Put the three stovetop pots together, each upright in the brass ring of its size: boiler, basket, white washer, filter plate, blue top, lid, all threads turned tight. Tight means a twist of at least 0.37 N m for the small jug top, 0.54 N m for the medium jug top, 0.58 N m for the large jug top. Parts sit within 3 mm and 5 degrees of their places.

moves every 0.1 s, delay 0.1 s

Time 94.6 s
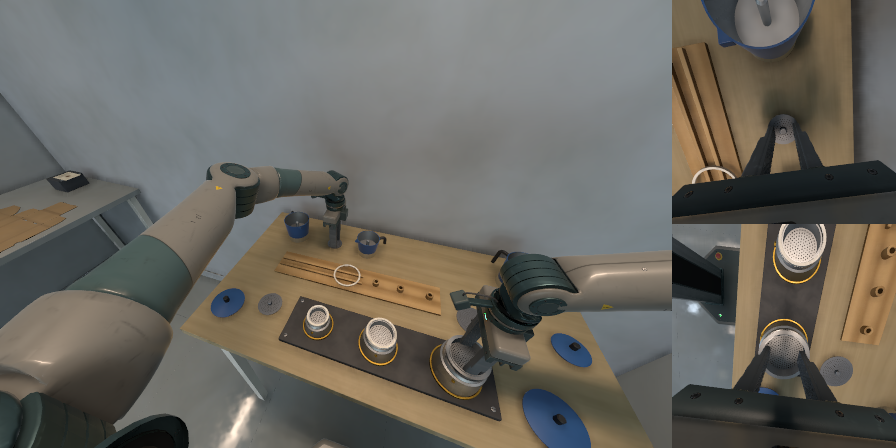C539 R573636301500600500532500595051e647538275 L499657415500600500532500595033e443562356

R499505499
R499504499
hold
hold
hold
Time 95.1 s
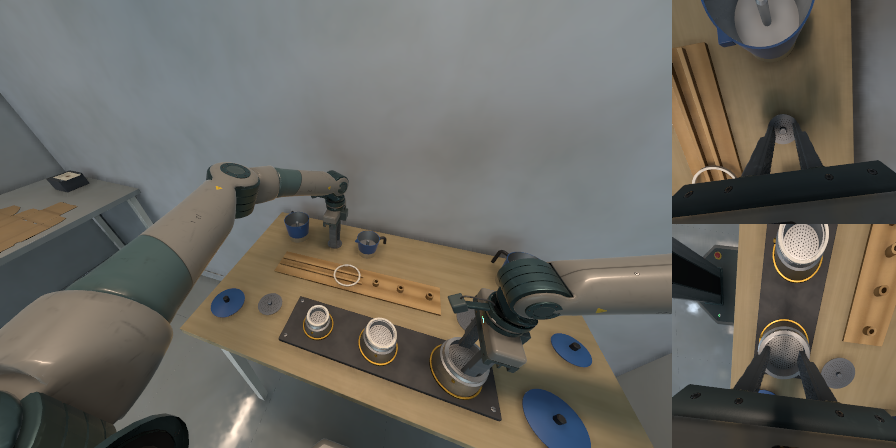C539 R573639301500600500532500595051e647540276 L499657415500600500532500595033e443562356

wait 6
L498499498
hold
hold
hold
hold
R499499499500500500490 L500499499500500500474
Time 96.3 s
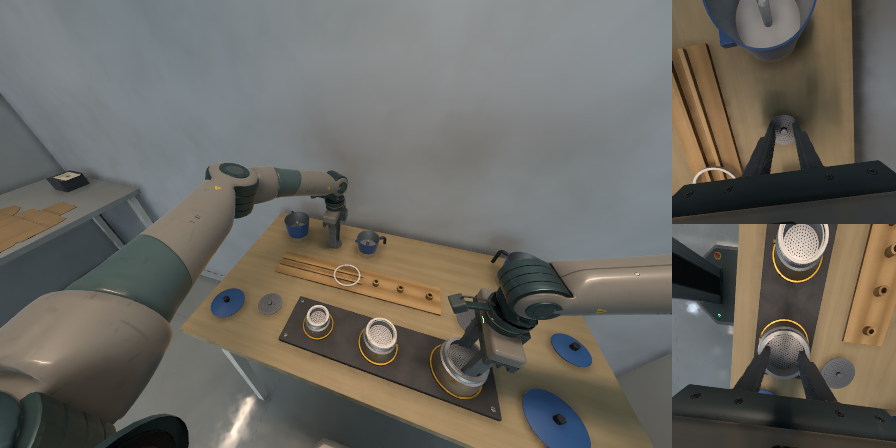C539 R573639301500600500532500595051e647540276 L499657415500600500532500595033e443562356

R499499499500500500490
R499498499500500500497
R499497499 L499499499
R500491499
R499484500 L499498499
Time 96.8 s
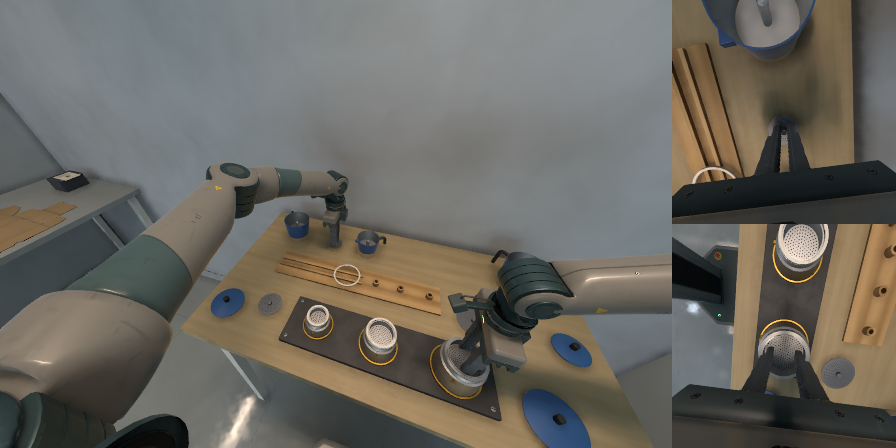C539 R573638301500600500532500595038e647540276 L499657415500600500532500595012e443562356

R499477506e498483498 L499492499
R497475515e493481504 L497484497e498489501
R494480532e488483513 L490475488
R490486548 L482470475
R486493559 L473469461
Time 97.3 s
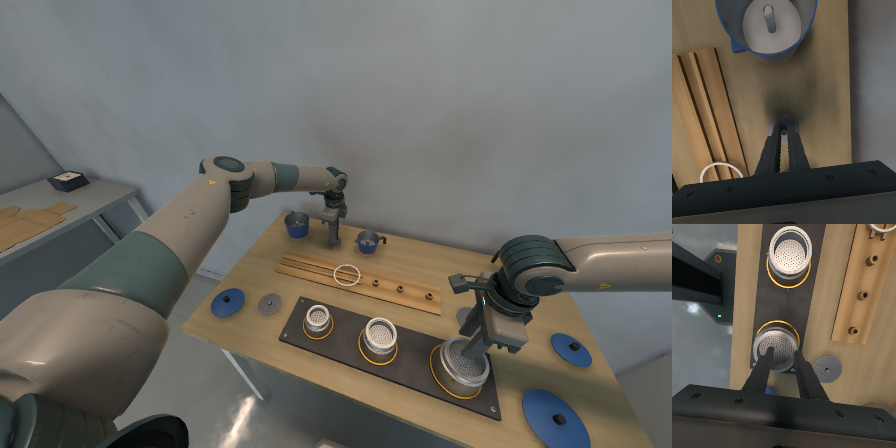C539 R572630308500600500532500595038e646533276 L497652413500600501532500595012e441558356

R482498563 L467471450
R477502562e464504542 L466474442
R474505561e462505542 L468477438
R469507559 L472479434
R466508557 L477481433e459480485
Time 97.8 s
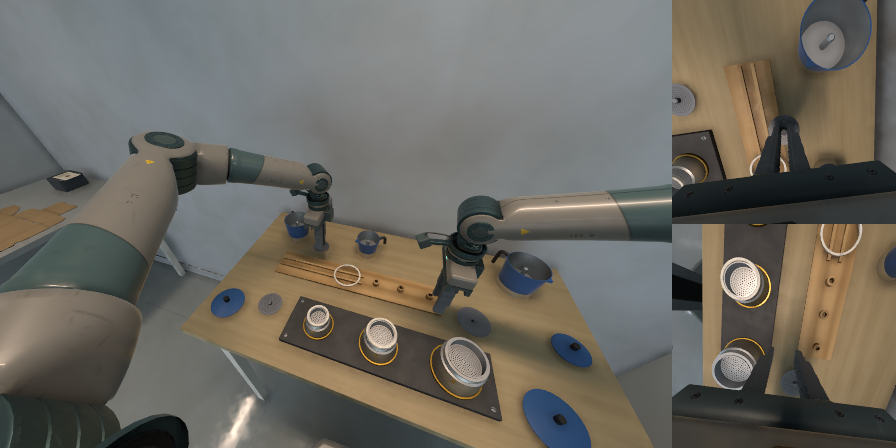C539 R564630333500600499532501595038e634533291 L485641392500600501532499595012e417545353

R461510553 L482483431e466482486
R457511549 L487485429e472483487
R453513545 L493486428
R449514541 L498488427
R446515537 L504490427
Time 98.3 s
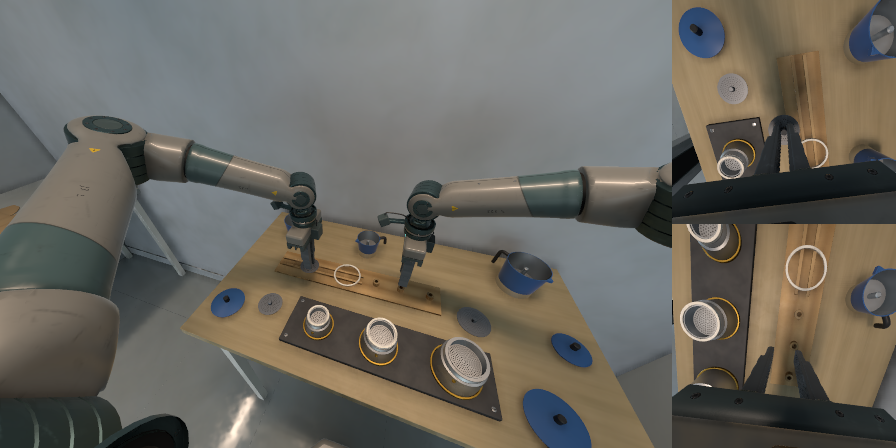C539 R547635355500600499532501595038e615538307 L479635364500600501532499595012e402537346

R444516533 L509494427e507494502
R442518529 L514498429e517497507
R441519525 L517503434e525499510
R442522520 L515509449
R446524516 L511514467
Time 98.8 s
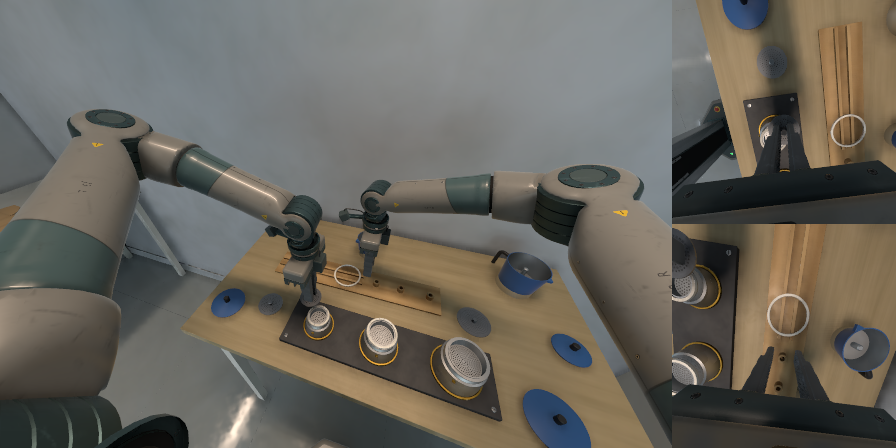C539 R524642368500600499532501595038e591546319 L484634336500600501532499595012e405534347

R459524510 L506512483
R473522506
R488515502
hold
hold
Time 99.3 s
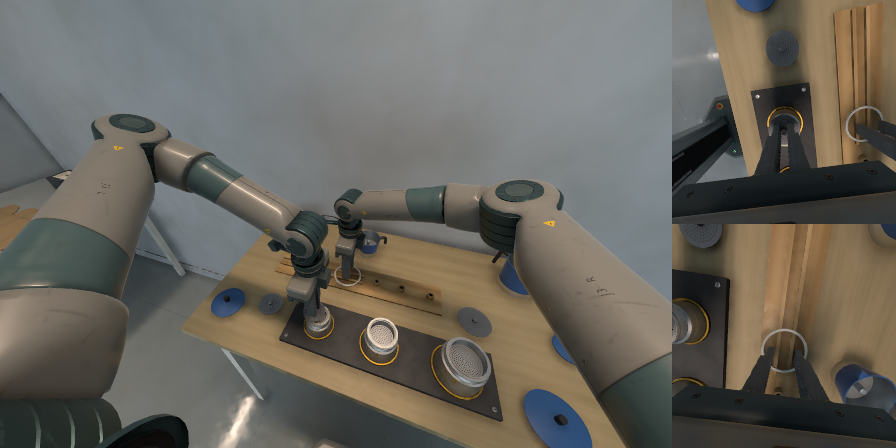C539 R510651372500600499532500595038e574554323 L486637330500600500532500595012e411537349

hold
hold
hold
hold
hold
hold
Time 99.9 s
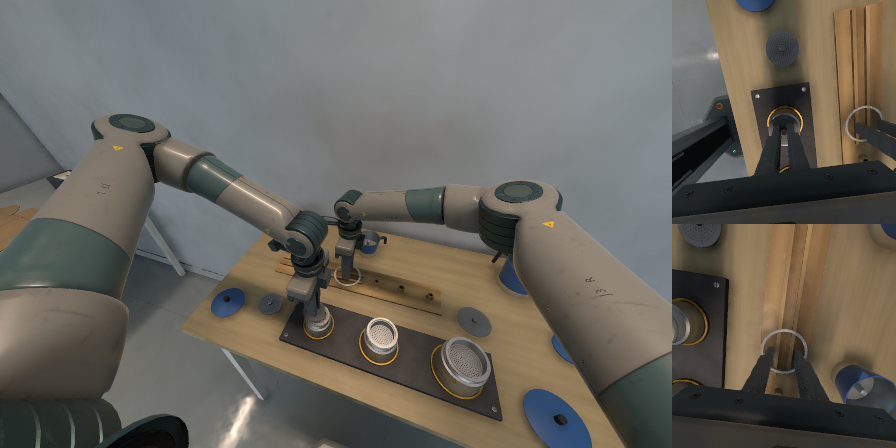C539 R510651372500600500532500595038e574555323 L486637330500600500532500595012e410537349

hold
R501499498 L501499499
R502499498 L502499499
hold
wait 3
R500499499500500500540
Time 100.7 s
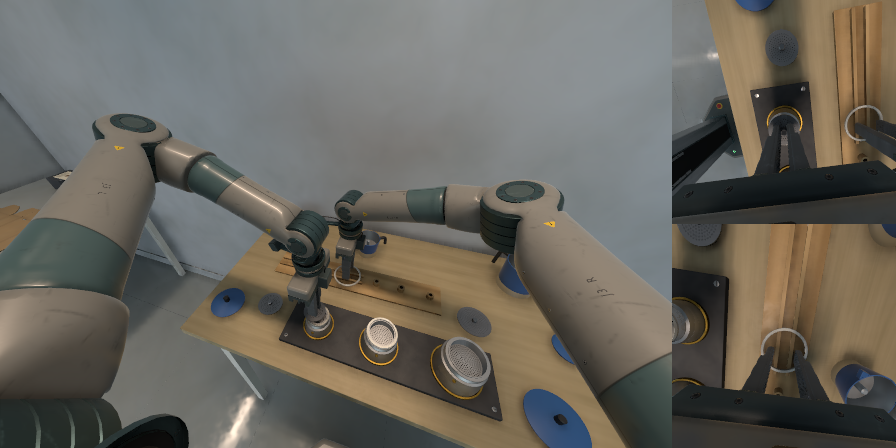C539 R510651372500600500532500595038e575555323 L486637330500600500532500595012e411537349

R501499499500500500540
R501499499500500500540
R501499498500500500534
hold
hold
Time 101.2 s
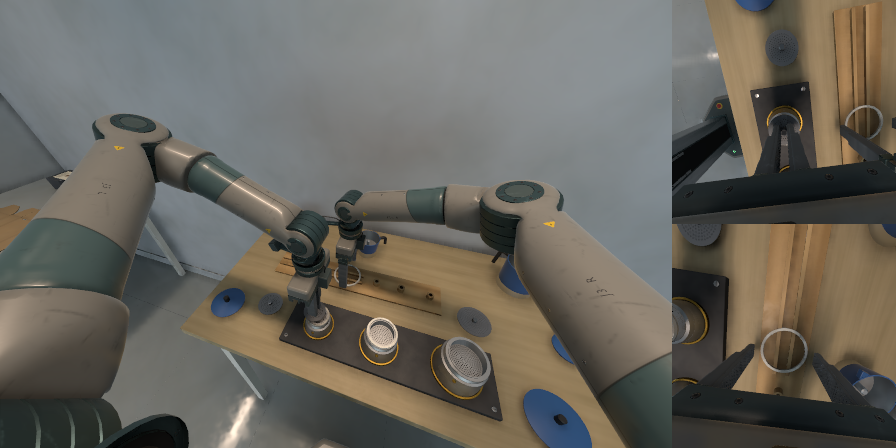C539 R510651372500600500532500595107e575555323 L486637330500600500532500595012e411537349

L502499498
L503500498
L505500497
R501501499 L506501497
R500503499 L506501497
R500505499 L505503497
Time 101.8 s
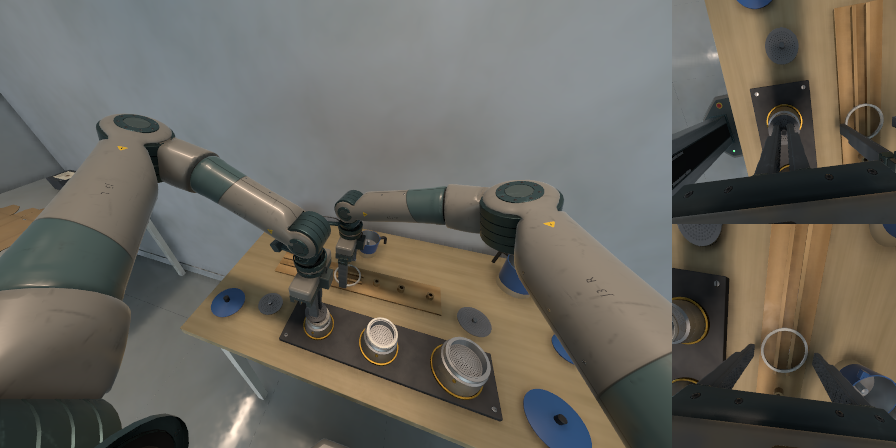C539 R510651372500600500532500595107e575555323 L487637330500600500531500595012e412537350

R500505499 L504504498
R500505499 L502505498
R501505499 L501505498
R501505499 L501505498
R501504499 L501504499
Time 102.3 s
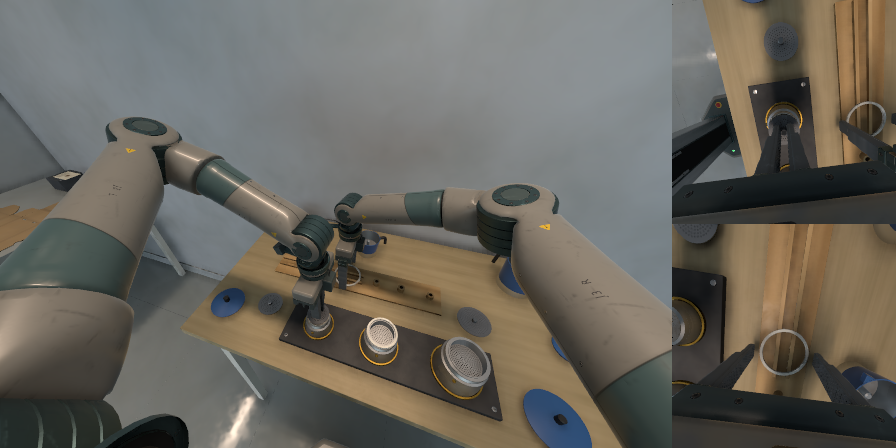C539 R510653372500600500532500595107e574557323 L488639329500600500532500595012e414538351

hold
hold
hold
hold
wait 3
R500499499500500500478 L500499498500500500521
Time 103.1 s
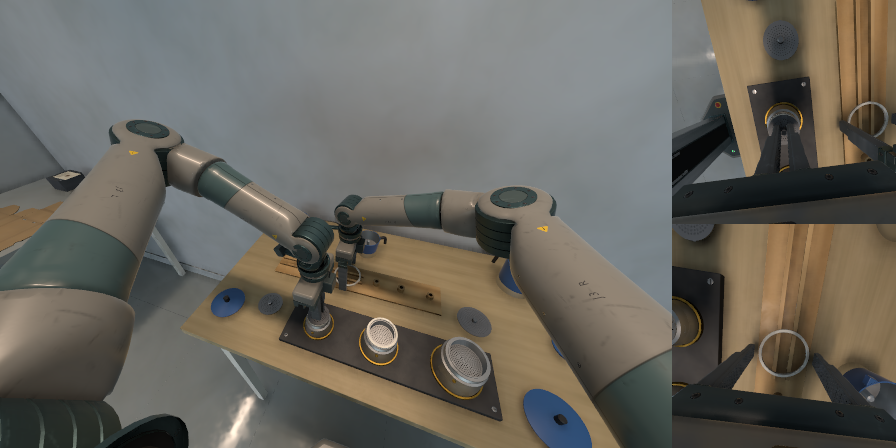C539 R510655372500600500532500595107e574557323 L488641329500600500532500595012e414539351

L500498498
hold
L501497499
L501493499
R501498498501500500494 L500488499
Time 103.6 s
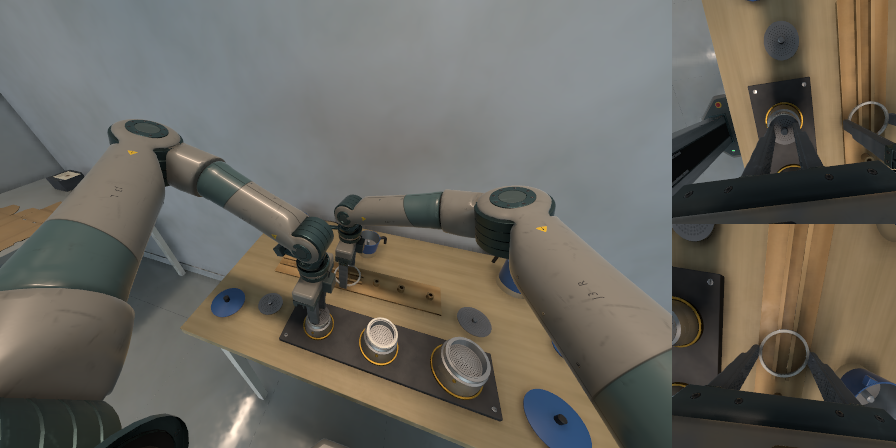C539 R510655372500600500532500595091e573558323 L488640329500600500532500595033e414539351

R501492498 L497481501e492486496
R502484497 L490478503e486484492
R506474493 L476483510e469488487
R513468485 L462494516e453498482
R524466473 L450505522e443508477
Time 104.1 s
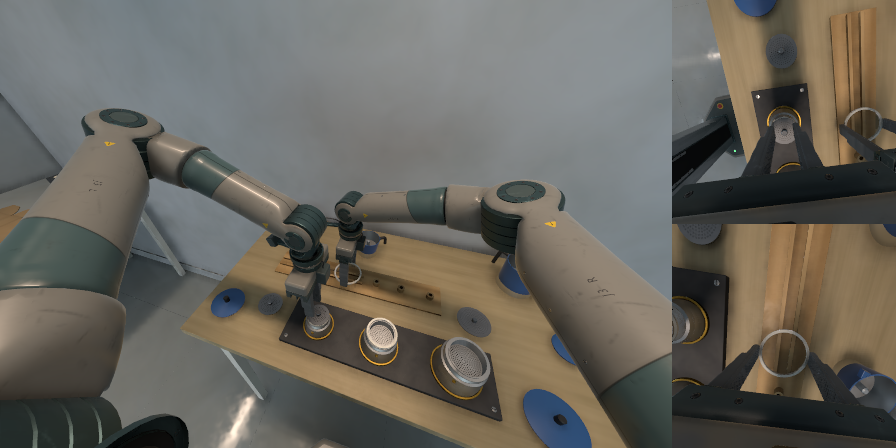C539 R511650371500600501531499595090e575555323 L483634331500600500532500595033e409534348

R534469461499500500500 L446514524e440514474
R543473453e553470483 L445520524e445517473
R547476449 L447524523e450519473
R548479448 L450528522e453527473
R548482447 L453531520e460530475
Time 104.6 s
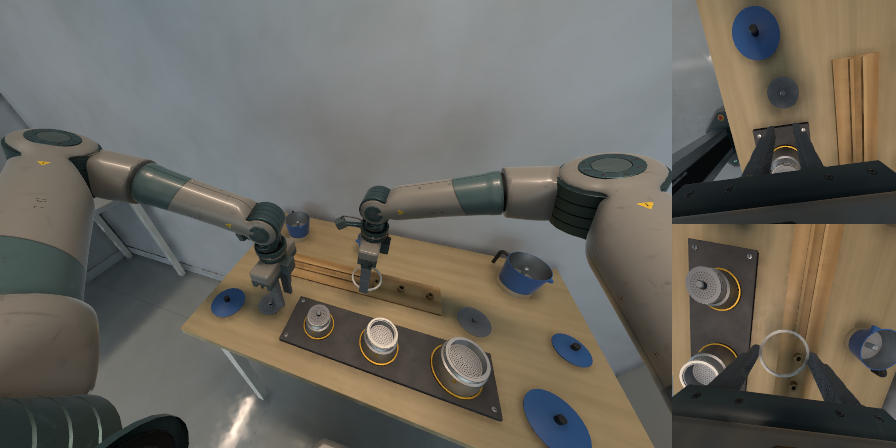C539 R526638355500600501531499595090e594542318 L462641342500600499532500595033e385539338

R548484446 L464531515e472527482
R548485446 L476526510e485519490
R548487446 L489517505
R549488446
R549490446
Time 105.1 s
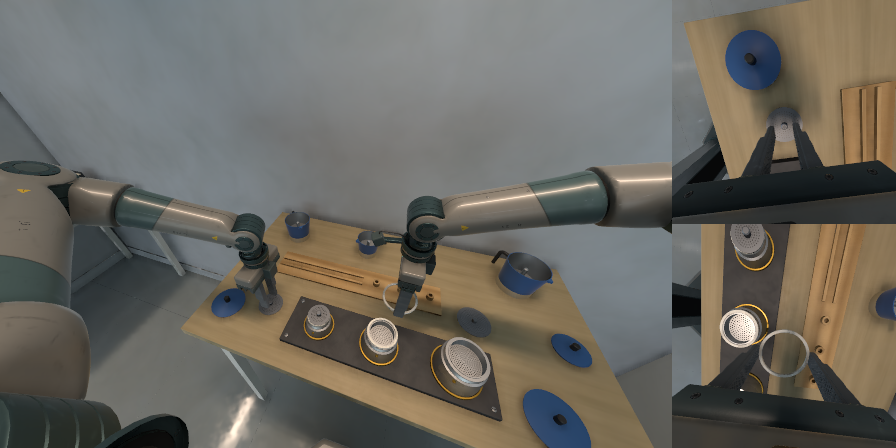C539 R545632334500600501532499595090e617533306 L449652347500600499532501595033e374549330

R549491446
R549493445e547495453
R549495446e547497449
R547500447e544502448
R544505451e541508449
